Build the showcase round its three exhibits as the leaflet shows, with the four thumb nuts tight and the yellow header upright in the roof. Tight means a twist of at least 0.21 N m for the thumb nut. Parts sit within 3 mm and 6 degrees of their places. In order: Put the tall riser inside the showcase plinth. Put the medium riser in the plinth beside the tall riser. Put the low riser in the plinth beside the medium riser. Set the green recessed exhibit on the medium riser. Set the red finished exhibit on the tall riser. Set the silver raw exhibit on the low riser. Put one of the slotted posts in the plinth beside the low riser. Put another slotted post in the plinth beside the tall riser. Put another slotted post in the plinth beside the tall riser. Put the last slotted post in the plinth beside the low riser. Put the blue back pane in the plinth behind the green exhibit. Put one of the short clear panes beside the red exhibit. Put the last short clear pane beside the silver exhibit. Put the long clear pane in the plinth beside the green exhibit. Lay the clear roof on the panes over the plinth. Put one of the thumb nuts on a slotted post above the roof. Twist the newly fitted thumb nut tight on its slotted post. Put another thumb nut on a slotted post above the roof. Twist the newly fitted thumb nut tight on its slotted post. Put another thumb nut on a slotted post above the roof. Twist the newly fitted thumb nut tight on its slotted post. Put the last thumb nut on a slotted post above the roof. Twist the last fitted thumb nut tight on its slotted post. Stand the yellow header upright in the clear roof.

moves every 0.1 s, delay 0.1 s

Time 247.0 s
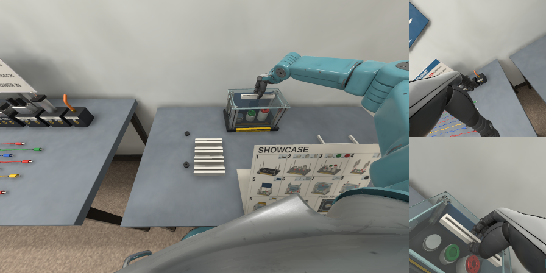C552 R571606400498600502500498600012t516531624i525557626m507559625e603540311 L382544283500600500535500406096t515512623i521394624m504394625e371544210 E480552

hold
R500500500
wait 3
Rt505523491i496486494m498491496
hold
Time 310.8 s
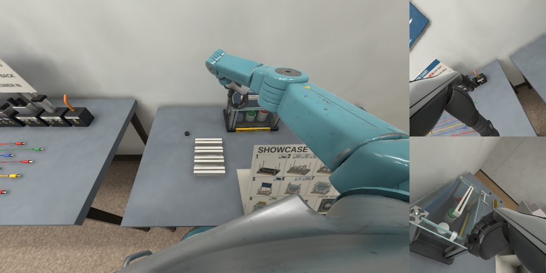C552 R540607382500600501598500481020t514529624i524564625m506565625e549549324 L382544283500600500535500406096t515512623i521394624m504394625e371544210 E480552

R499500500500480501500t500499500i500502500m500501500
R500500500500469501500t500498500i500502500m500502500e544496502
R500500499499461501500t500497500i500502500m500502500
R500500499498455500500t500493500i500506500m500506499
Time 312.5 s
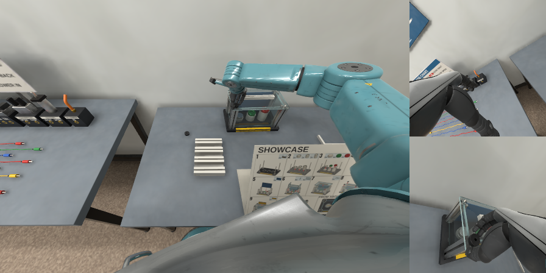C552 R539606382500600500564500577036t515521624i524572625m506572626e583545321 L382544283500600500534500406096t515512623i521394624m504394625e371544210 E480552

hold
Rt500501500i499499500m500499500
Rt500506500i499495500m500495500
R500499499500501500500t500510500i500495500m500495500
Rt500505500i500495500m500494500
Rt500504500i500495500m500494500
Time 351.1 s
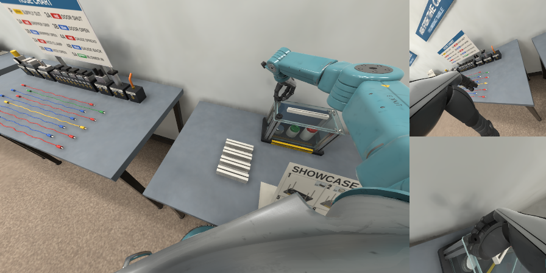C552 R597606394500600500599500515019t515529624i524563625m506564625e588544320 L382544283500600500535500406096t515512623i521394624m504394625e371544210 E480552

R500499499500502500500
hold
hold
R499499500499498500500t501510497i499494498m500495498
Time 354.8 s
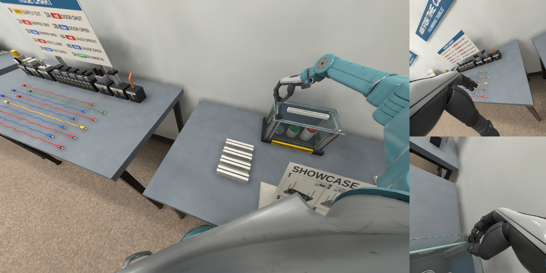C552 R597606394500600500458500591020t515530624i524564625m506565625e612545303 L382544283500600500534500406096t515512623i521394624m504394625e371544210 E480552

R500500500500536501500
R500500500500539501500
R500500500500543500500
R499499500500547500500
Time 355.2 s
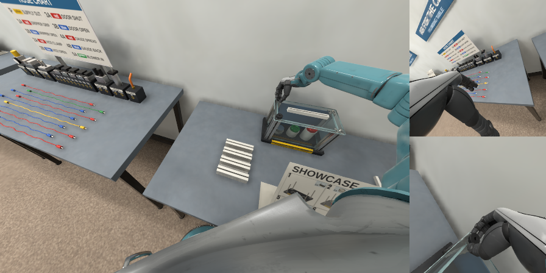C552 R597606394500600500509500600019t515530624i524564625m507565625e614543301 L382544283500600500535500406096t515512623i521394624m504394625e371544210 E480552

R499499500500550500500
R500499500500551500500
R500499500500550499500
R500499500500549499500
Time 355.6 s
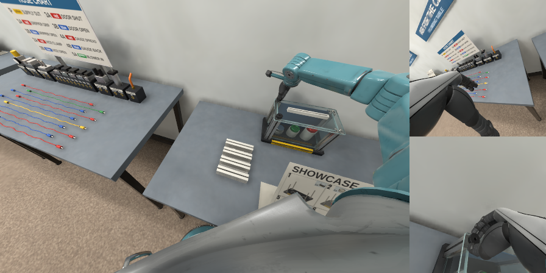C552 R597606394499600500577500564020t515530624i524564625m507565625e602545312 L382544283500600500535500406096t515512623i521394624m504394625e371544210 E480552

R500499500500546500500
R500499500500540500500t503517495
R499499500500524499500
R499499500500509499500
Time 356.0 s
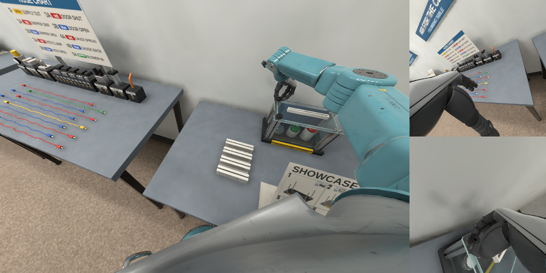C552 R597606394500600500600500508020t515529624i524564625m507564625e584547321 L382544283500600500535500406096t515512623i521394624m504394625e371544210 E480552

hold
hold
hold
hold
hold
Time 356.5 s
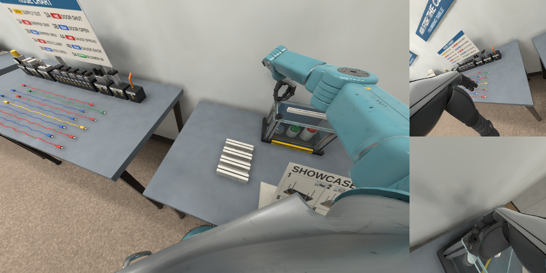C552 R597606394500600500600500505020t515530624i524564625m507564625e583547321 L382544283500600500534500406096t515512623i521394624m504394625e371544210 E480552

hold
R499498499
hold
hold
hold
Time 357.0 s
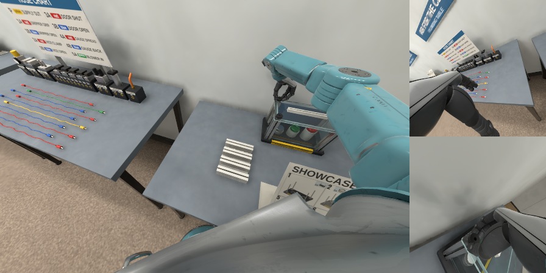C552 R596606394500600500600500505020t516530624i524564625m507564625e583547321 L382544283500600500535500406096t515512623i521394624m504394625e371544210 E480552

R499498500500499500500t501508498i499495499m500496499
R500499500500495500500t499500500i500499500m500499500
R500499500500481500500t500499500i500501500m500501500
R500499500500466500500t500499500i500501500m500502500e544493480
R500499499500456501500t500498500i500502500
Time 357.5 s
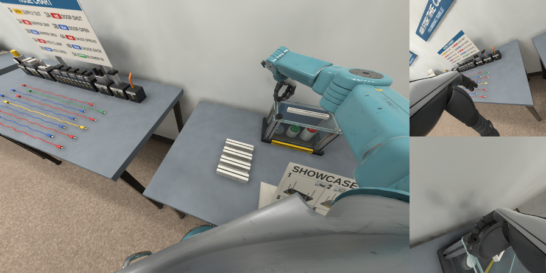C552 R597605394501600500597499523023t516528624i524566626m507566625e588547319 L382544283500600500534500406096t515512623i521394624m504394625e371544210 E480552

R500500498499451501500t500498500i500503500m500502500
R500500499500449500500t500494500i500506500m500506500
R500500499500449500500m500505500
R501500499500451501500
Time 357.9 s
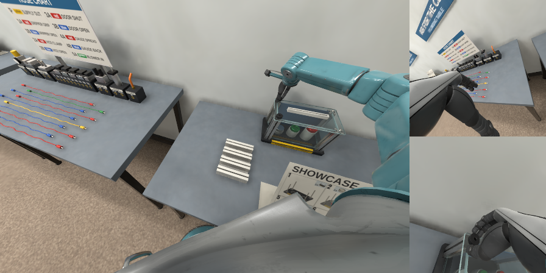C552 R596605394501600500552500586033t516523624i524572626m507572625e610544305 L382544283500600500534500406096t515512623i521394624m504394625e371544210 E480552

R502500500500455501500t499498500i500501500
R502500501500458501500
R501500501500461501500
R502500501501463501500e499500501
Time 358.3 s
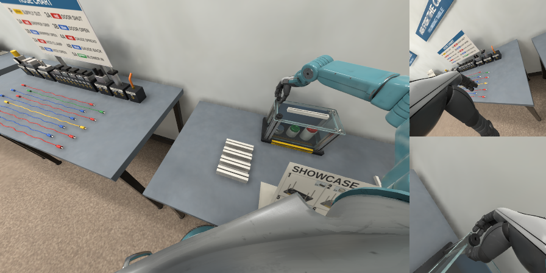C552 R596605394500600499499501600036t515521624i524573626m507572625e615544301 L382544283500600500535500406096t515512623i521394624m504394625e371544210 E480552

R502500501500463500500
R502499501500463500500
R500501500500463500500
R499500500501474500500
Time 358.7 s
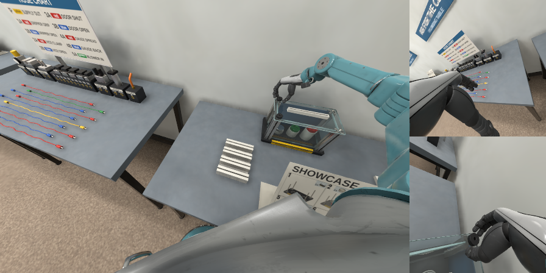C552 R597605394500600499449501586036t515521624i524573626m507572625e612545304 L382544283500600500535500406096t515512623i521394624m504394625e371544210 E480552

R498500500501488500500
hold
hold
hold
hold
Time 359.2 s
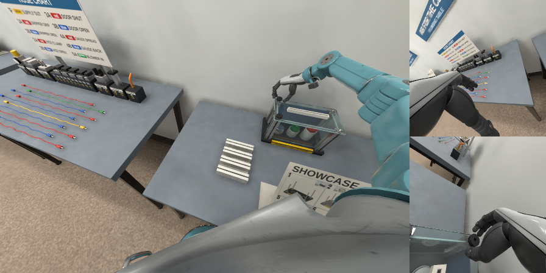C552 R597605394500600500435500576036t515521624i524573626m507572625e607547308 L382544283500600500534500406096t515512623i521394624m504394625e371544210 E480552

hold
R501501500
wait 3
Rt500505500i500494500m500495500
hold
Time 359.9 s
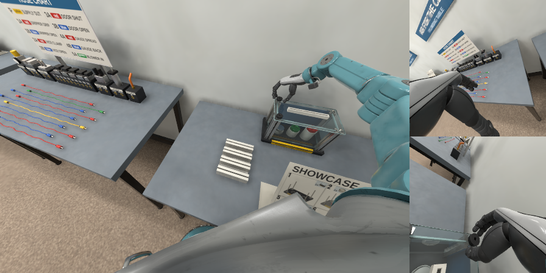C552 R597605394500600500435500576036t515521624i524572626m507572625e607547308 L382544283500600500535500406096t515512623i521394624m504394625e371544210 E480552

R501501500500501500500t500505500i500494500m500495500
Rt500504500i500494500m500494500
R500500500500501500500t500504500m500495500
R500500500499502500500t500504500i499499499m500500499
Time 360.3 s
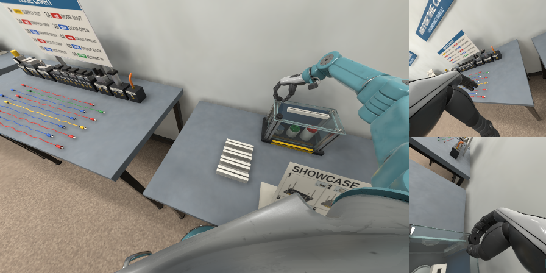C552 R597605394500600500436500577023t515527624i524565626m507566626e607547307 L382544283500600500535500406096t515512623i521394624m504394625e371544210 E480552

R501500499499504500500t500501500i499497499m500498499
R501500499500507500500t501506498i499493498m500495498
R501500500500519500500t501512496i499490497m499491497
R501500499500530500500t502516495i498489497m499489496
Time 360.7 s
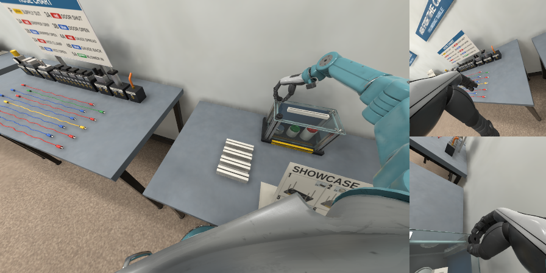C552 R597605394500600500442500582021t515529624i524564626m507565625e608547306 L382544283500600500535500406096t515512623i521394624m504394625e371544210 E480552

R501500499501536500500t502516495i498489497
R501500499501537500500
R500500499500537500500
R500500499500540500500
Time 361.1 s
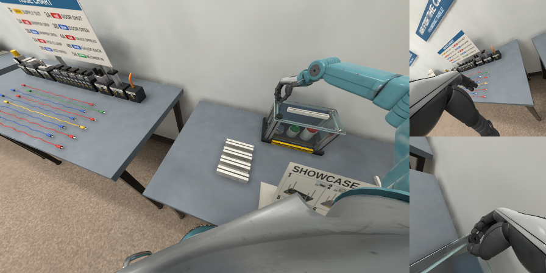C552 R597606394500600500489500599019t515530624i524564626m506564625e615544301 L382544283500600500535500406096t515512623i521394624m504394625e371544210 E480552

R500500499500545500500
R500500499500548500500
R500500500500550500500
R500499500500550499500
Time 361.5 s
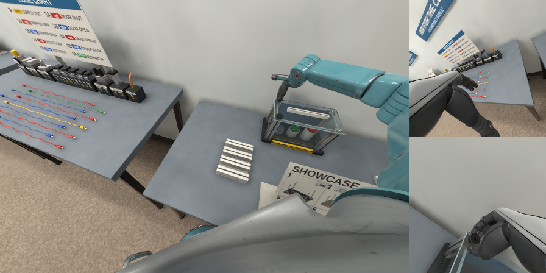C552 R597606394499600500551501586019t515530624i524564626m506564625e612544304 L382544283500600500535500406096t515512623i521394624m504394625e371544210 E480552

R500499500500550499500
R500500500500549499500
R500499500500545499500
R500499499500538499500
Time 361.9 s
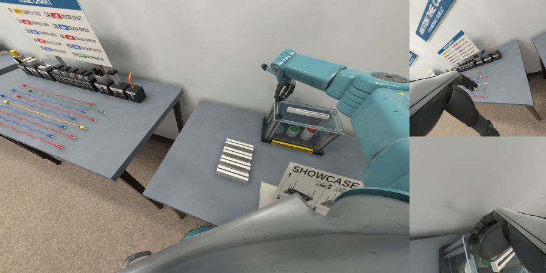C552 R597606394500600500597500525019t515529624i524563625m506563625e592547317 L382544283500600500535500406096t515512623i521394624m504394625e371544210 E480552

R499499499500523500500t501514496i498492498m500494498
Rt501516495i498491497m500493497
Rt501517495i498490497
hold
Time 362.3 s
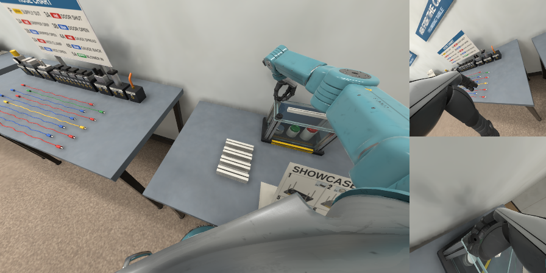C552 R597606394500600500600500504020t515529624i524563626m506564625e584548321 L382544283500600500534500406096t515512623i521394624m504394625e371544210 E480552

Rt501515495i498491497
Rt500507498i499495499m500496499
R500500499499498500500t500499500i499500500m500499500
R500500500500487500500t500499500i500501500m500501500e519495493
R500500500500470500500t500499500i500502500m500502500
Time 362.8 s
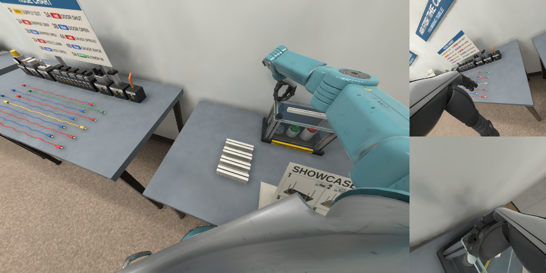C552 R597606394500600500600500506022t515528624i524564626m506565626e584548321 L382544283500600500535500406096t515512623i521394624m504394625e371544210 E480552

R500500499500457500500t500498500i500502500m500502500
R500500499500451500500t500497500i500503500m500503500
R500500499500449501500t500493500i500507499m500506499
R500500499499449501500t500495500
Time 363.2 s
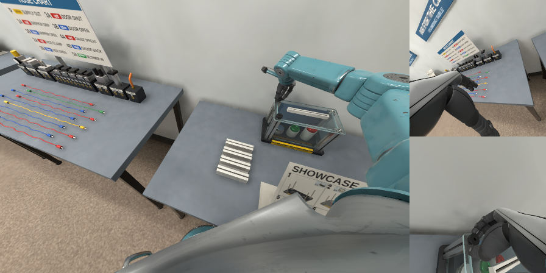C552 R597606394501600500578499562027t515525624i524568626m506568626e601546312 L382544283500600500534500406096t515512623i521394624m504394625e371544210 E480552

R501500499500450501500t500497501i500504500m500504500
R501499500500452501500
R501499500500455501500
R501499501501459501500t500501500e506496494
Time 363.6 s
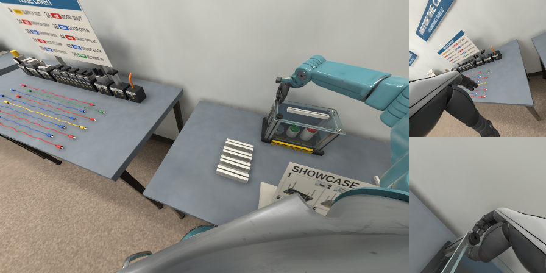C552 R597606393500600499520501598037t515521625i524573626m506572625e613545302 L382544283500600500535500406096t515512623i521394624m504394625e371544210 E480552

R501500501501462501500
R501499501501463500500
R501500501500463500500
R501500501500462500500
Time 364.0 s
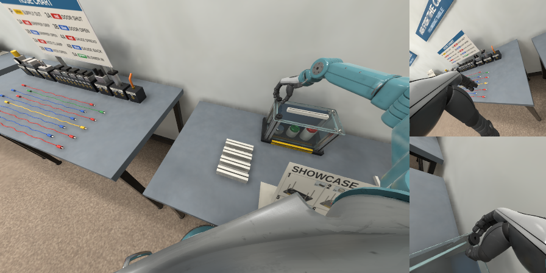C552 R597606394501600499465501594036t515521625i524573626m506572625e614545302 L382544283500600500535500406096t515512623i521394624m504394625e371544210 E480552

R500500501501469501500
R498500500501483501500
hold
R500499499500499499500
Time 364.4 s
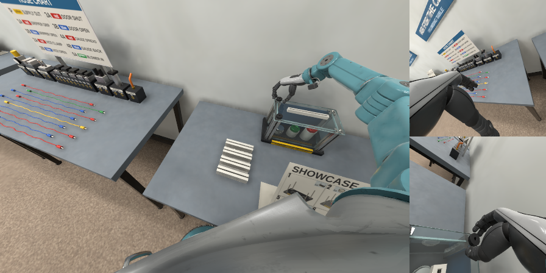C552 R597606394499600500435500576036t515521625i524573626m506572625e606548308 L382544283500600500535500406096t515512623i521394624m504394625e371544210 E480552

R501500500
hold
hold
Rt500503500i500496500m500498500
R500500501500501500500t500506500i500494500m500492500
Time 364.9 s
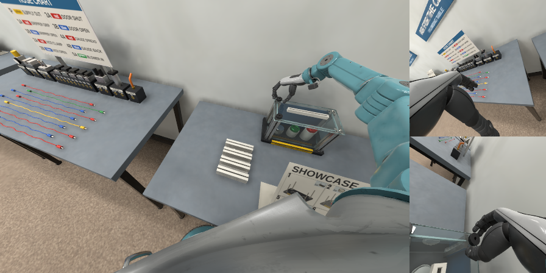C552 R597606394500600500435500576036t515521625i524573626m506572625e606548308 L382544283500600500535500406096t515512623i521394624m504394625e371544210 E480552

Ri500494500m500495500
Rt500505500i500493500m500495500
R500499500500501500500t500505500m500495500
Rt500502499i499498499m500498499
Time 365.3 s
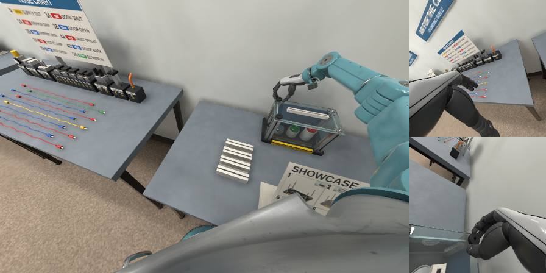C552 R597606394500600500436500576023t515528625i524566626m506566625e606548308 L382544283500600500535500406096t515512623i521394624m504394625e371544210 E480552

R501500499500504500500t500508497i499496498m500497498
R501500499500508500500t501513495i499493497m500495497
R501500499500519500500t501511497i499494498m500495498
R500499500500530500500t501511497i499493498
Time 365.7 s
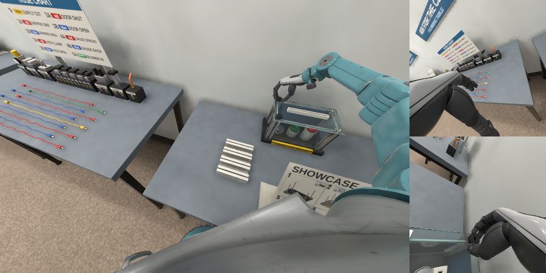C552 R597606394500600500440500580021t515530624i524565625m506565625e608548306 L382544283500600500534500406096t515512623i521394624m504394625e371544210 E480552

R500499500500536500500t502512497i498492498m499494498
R500499500500537500500t502514496i498491498m499493498
R500499499500537500500t502515496
R500499500501540500500t502516495i498490497m500492497
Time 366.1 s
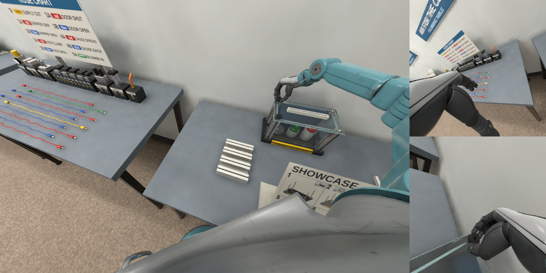C552 R597606394500600499489501599020t515530624i524565625m506565625e615544301 L382544283500600500535500406096t515512623i521394624m504394625e371544210 E480552

R500499500501544500500
R500499501500547500500
R500499501500549500500
R500499501501551500500
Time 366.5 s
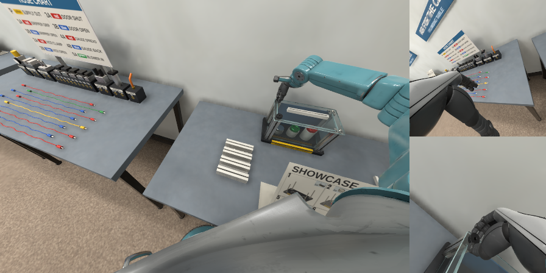C552 R597606394500600499551501586020t515530624i524565625m506564625e609546306 L382544283500600500535500406096t515512623i521394624m504394625e371544210 E480552

R500499501501551500500
R500499501500548500500
R500499501499545500500
R500499500500539500500
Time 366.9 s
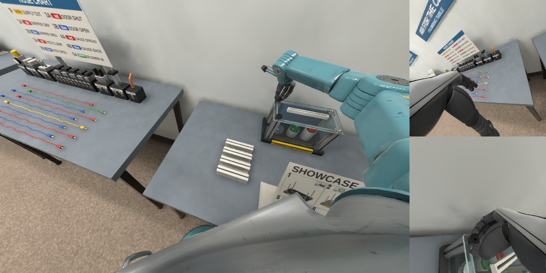C552 R597606394499600500592500540020t515529624i523564625m506564624e597548315 L382544283500600500535500406096t515512623i521394624m504394625e371544210 E480552

R500499500500523499500
R500499500500508499500t503514496i499493498m500495498
hold
R500499500500500500500t502511498i500494499m500496499
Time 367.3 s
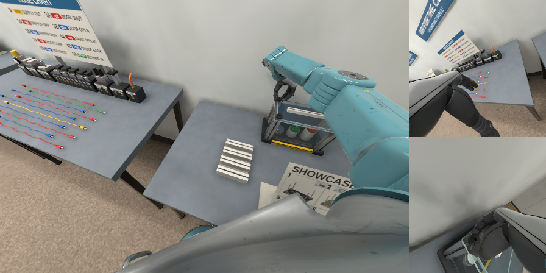C552 R597606394500600500600500505020t514529624i523564625m506564625e583549321 L382544283500600500535500406096t515512623i521394624m504394625e371544210 E480552

Rt502512497
R500499500i499494498m500495498
Rt501506499i499497499m500497499
R500500500500498500500t500500499i499500500m500500499
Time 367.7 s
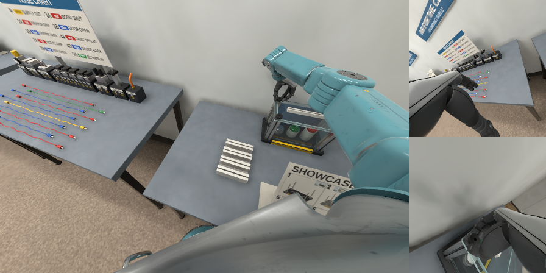C552 R597606394500600500600500505020t515529624i524564625m506564625e583549321 L382544283500600500535500406096t515512623i521394624m504394625e371544210 E480552

R500499500500487500500t500499500i500501500m500501500e521496493
R500499500500472500500t500498500i500502500m500502500
R501500499500460500500t500498500i500502500m500502500
R501500499500454500500t500497500i500503500m500503500
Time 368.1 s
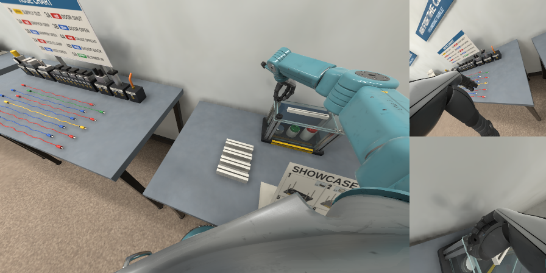C552 R597606394500600500595500531025t515526624i524566626m506566625e591548318 L382544283500600500534500406096t515512623i521394624m504394625e371544210 E480552

R500500499500451501500t500495500i500506500m500505500
R500500499500449501500
R501501499500449501500m500503500e529492476
R501500500500452501500
